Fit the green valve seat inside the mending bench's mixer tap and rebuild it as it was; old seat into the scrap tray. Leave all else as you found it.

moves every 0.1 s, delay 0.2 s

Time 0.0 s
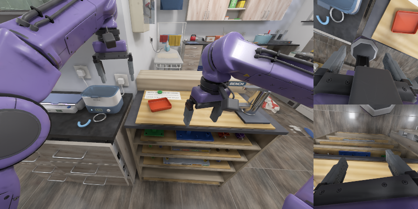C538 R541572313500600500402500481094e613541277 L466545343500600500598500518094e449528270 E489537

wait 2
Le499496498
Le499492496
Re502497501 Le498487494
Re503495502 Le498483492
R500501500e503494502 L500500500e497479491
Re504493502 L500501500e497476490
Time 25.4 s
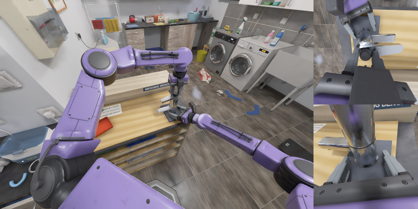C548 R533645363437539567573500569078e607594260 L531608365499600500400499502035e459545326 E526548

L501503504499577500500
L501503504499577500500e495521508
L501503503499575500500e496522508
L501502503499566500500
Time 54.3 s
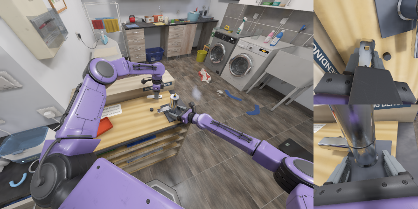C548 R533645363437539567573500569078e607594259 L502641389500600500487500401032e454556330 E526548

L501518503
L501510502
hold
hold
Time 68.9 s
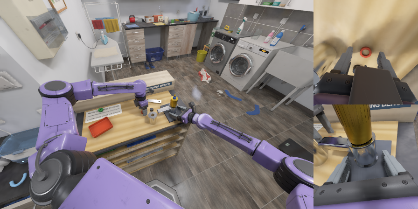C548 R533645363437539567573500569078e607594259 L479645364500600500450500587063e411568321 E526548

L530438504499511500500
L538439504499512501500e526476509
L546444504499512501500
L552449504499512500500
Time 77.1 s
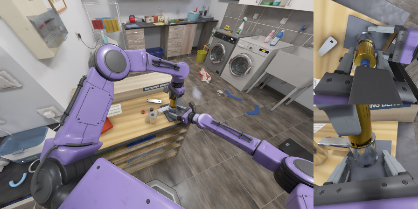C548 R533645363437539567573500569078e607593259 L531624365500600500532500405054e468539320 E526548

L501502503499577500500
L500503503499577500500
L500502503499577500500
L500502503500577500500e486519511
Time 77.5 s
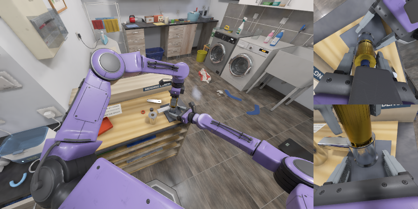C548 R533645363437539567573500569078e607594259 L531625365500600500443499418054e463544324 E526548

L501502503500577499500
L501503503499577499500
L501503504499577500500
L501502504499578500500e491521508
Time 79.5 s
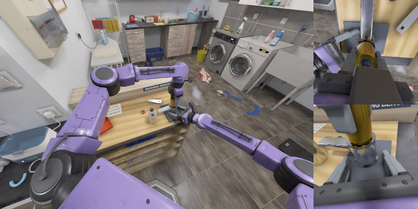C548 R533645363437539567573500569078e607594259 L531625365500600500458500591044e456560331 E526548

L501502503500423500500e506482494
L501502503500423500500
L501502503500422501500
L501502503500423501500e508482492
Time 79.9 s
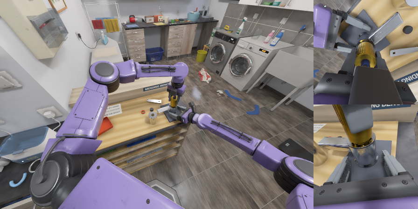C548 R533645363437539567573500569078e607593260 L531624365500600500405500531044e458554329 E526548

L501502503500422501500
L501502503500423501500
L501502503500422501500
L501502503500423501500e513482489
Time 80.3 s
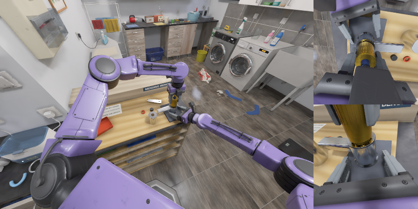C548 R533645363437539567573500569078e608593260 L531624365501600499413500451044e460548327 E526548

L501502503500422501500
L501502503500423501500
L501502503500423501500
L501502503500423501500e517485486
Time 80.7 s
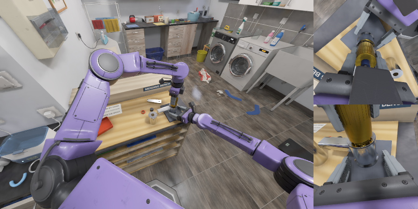C548 R533645363437539567573500569078e607593260 L531624365501600500488500401044e465542323 E526548

L501502503500422501500
L501502503500422501500
L501502503499422501500
L501501503499423501500
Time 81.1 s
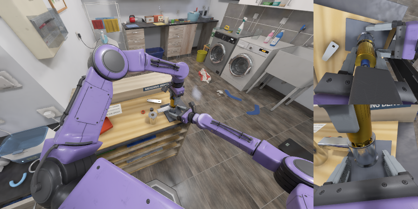C548 R533645363437539567573500569078e607593260 L531624365501600500557500418044e470537318 E526548

L501501503499423501500e521491485
L501501503499423501500
L501501503499423501500
L501501503499423500500
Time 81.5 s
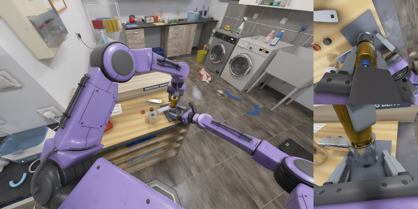C548 R533645363437539567573500569078e607593260 L531624365500600500599500487044e476534313 E526548

L501501503499423500500
L501500503500422500500
L501499503500423500500
L501499503500424500500
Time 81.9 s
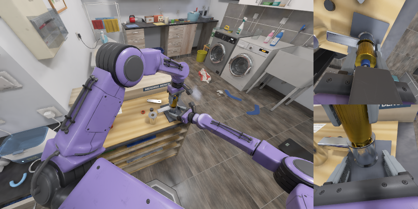C548 R533645363437539567573500569078e607594259 L531625365500600500576500565044e483533308 E526548

L501498503500429500500
L501498503500448500500
hold
hold
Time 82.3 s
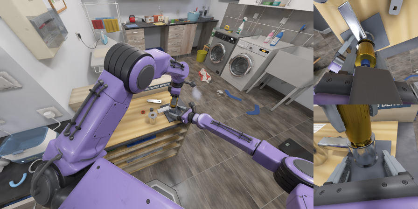C548 R533645363437539567573500569078e607594259 L531624365500600500510500600044e489533303 E526548

hold
hold
hold
L501499503500521500510e491499506
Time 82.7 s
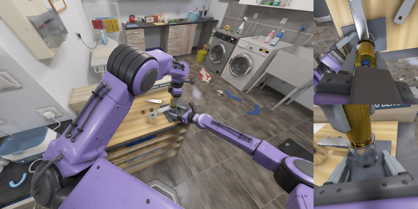C548 R533645363437539567573500569078e607594259 L531624365500600500499500600044e490533302 E526548

L501499503500543500500
L500501503499563500500
L500505503499572500500
L500506503499575500500
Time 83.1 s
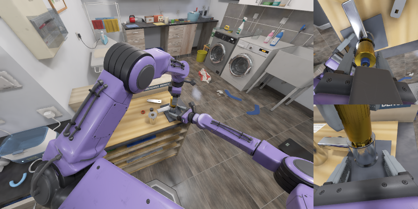C548 R533645363437539567573500569078e607593260 L531623365500600500533500595054e487532305 E526548

L500505503499577500500
L500504502499577500500
L500503503499577500500
L501502503500577500500e478506518
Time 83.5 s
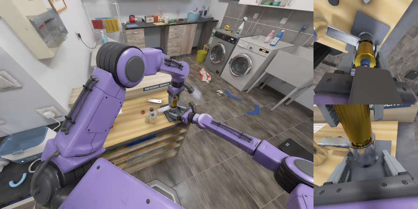C548 R533645363437539567573500569078e607593260 L531624365500600500591500541054e481533310 E526548

L501502503500577500500
L501502503500577500500
L500502503499577500500
L500502503499577500500
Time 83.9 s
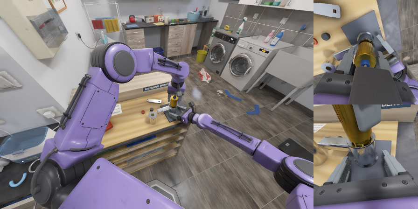C548 R533645363437539567573500569078e607593259 L531624365500600500592500460054e474535315 E526548

L500502504499577500500
L501502504500577500500e480515516
L501503503500578500500e481517516
L501503503500578500500
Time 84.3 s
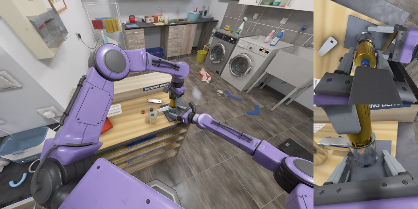C548 R533645363437539567573500569078e607593260 L531624365500600500532500405054e468539320 E526548

L501502503499577500500
L500502503499577500500
L501502503499577500500e486519512
L501502503499577500500
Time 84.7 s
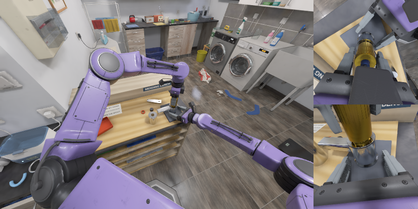C548 R533645363437539567573500569078e607593260 L531624365500600500451500413054e463544324 E526548

L501503503499577500500
L500503504499577500500
L501503503500577499500e489520509
L501502503500577499500
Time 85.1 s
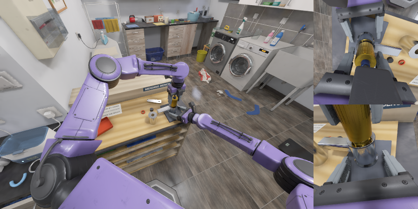C548 R533645363437539567573500569078e607594259 L531624365499600499403499478054e460550327 E526548

L501502503500577499500
L500502503499578500500e492521507
L501502503499577500500
L501502503499576500500
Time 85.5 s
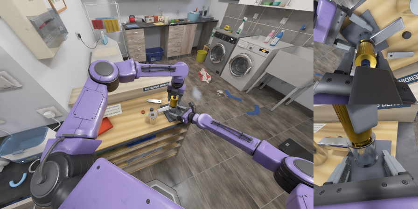C548 R533645363437539567573500569078e607593260 L531624365500600500418500557054e457556330 E526548

L501502503499570500500
L500502503500551500500
L500503504500530500500
hold
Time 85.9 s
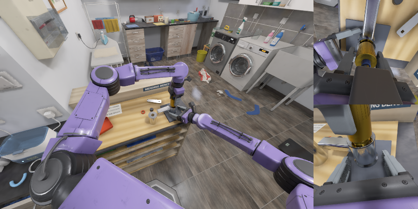C548 R533645363437539567573500569078e607594259 L531624365500600500480500598054e455561331 E526548

L501503503
hold
hold
L501502503499478500485e500498499
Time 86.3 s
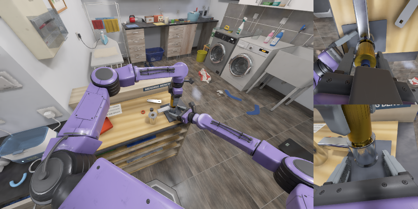C548 R533645363437539567573500569078e607594259 L531624365500600500491500600054e455562331 E526548

L501502503500456500500
L501502503500436500500
L501502503500428500500e504485496
L501502503500424500500
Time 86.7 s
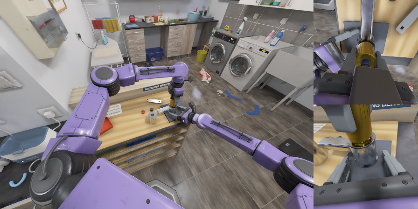C548 R533645363437539567573500569078e607593259 L531624365500600500458500591044e456560331 E526548

L501502503500423500500
L501502503500422500500
L501502503500422500500e507481493
L501502503500423501500
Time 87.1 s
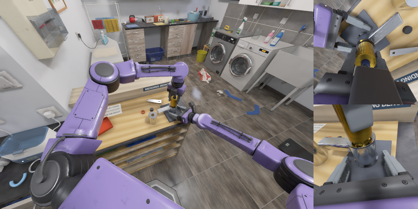C548 R533645363437539567573500569078e607593260 L531624365500600500405500531044e458554329 E526548

L501502503500423501500
L501502503500423501500
L501502503500422501500e511482490
L501502503500422501500
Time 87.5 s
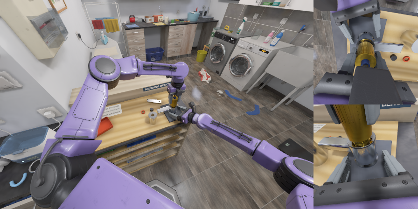C548 R533645363437539567573500569078e607594260 L531624365500600499413500450044e461548327 E526548

L501502503500422501500
L501502503500423501500
L501502503500423501500
L501502503500423501500e517485486
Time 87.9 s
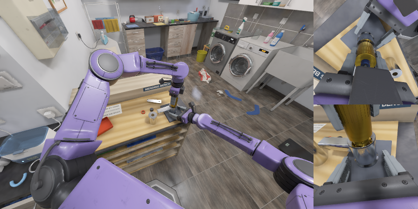C548 R533645363437539567573500569078e607594260 L531624365501600500489500401044e465542323 E526548

L501502503500423501500
L501502503500423501500
L501502503500422501500
L501502503500422501500
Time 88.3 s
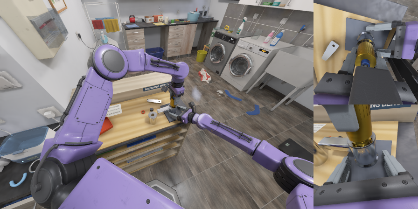C548 R533645363437539567573500569078e607594260 L531624365501600500558500418044e470537319 E526548

L501501503499422501500e521491484
L501501503499423501500
L501501503499423501500
L501501504499423501500
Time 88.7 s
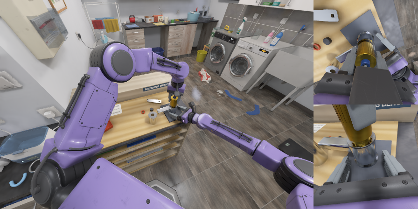C548 R533645363437539567573500569078e607594260 L531624365500600500599500489044e476534313 E526548

L501501504499423501500
L501500504499423501500
L501499503500423501500
L501499503500424501500
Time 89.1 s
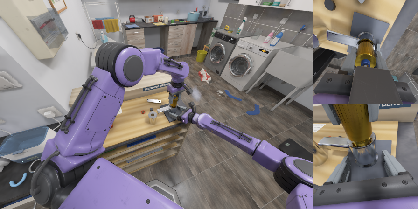C548 R533645363437539567573500569078e607594260 L531624365500600500576500566044e483533308 E526548

L501498503500429501500e515500487
L500498503500448500500
hold
hold
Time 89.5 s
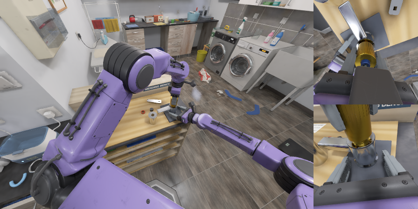C548 R533645363437539567573500569078e607593259 L531624365500600500509500600044e489532303 E526548

hold
hold
hold
L501499503499522500510
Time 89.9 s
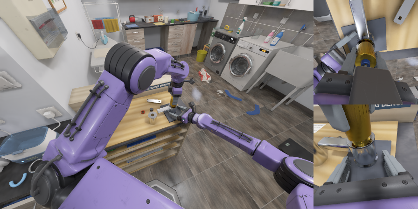C548 R533645363437539567573500569078e607593259 L531624365500600500499500600044e489532303 E526548

L501500503499544500500
L500503502499564501500
L500506503499572500500
L500505503499576500500
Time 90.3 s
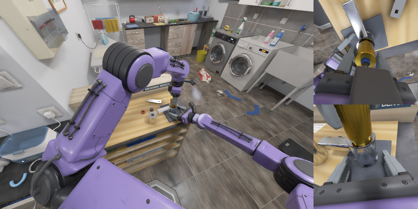C548 R533645363437539567573500569078e607594260 L531623365500600500533500595054e486532305 E526548

L501504503499577500500
L501503503500577500500
L501503503500577500500
L501503503499577500500
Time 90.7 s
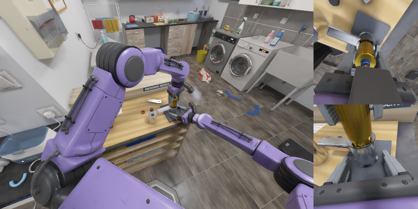C548 R533645363437539567573500569078e607594260 L531624365500600500595500531054e481533310 E526548

L500503503499577500500e477509518
L500502503499577500500
L500502504499577500500
L501502503499578500500
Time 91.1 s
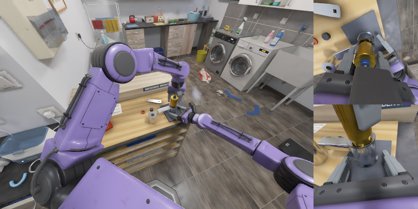C548 R533645363437539567573500569078e607593260 L531624365500600500592500460054e474535315 E526548

L501502503499578500500
L501502503499577500500e480515516
L501502503500577500500
L500502504500577500500
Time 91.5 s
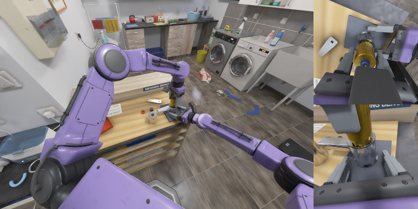C548 R533645363437539567573500569078e607593260 L531623365500600500531500405054e468539320 E526548

L500502504499577500500
L501503503499577500500
L501503503499577500500e486521513
L501502503499577499500
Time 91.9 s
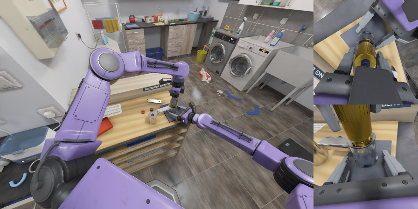C548 R533645363437539567573500569078e607594260 L531624365500600500451500413054e463544324 E526548

L500502503499577499500
L500502503499577500500
L501503503500577500500
L501502503500577500500e491522509
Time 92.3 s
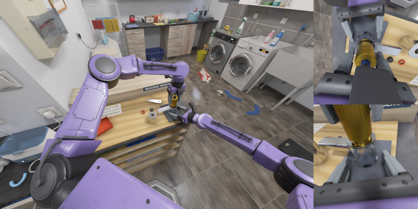C548 R533645363437539567573500569078e607594259 L531624365500600500401500488054e459550327 E526548

L501502503499578500500
L500503503499578500500
L500503503499577500500
L501503503499576499500
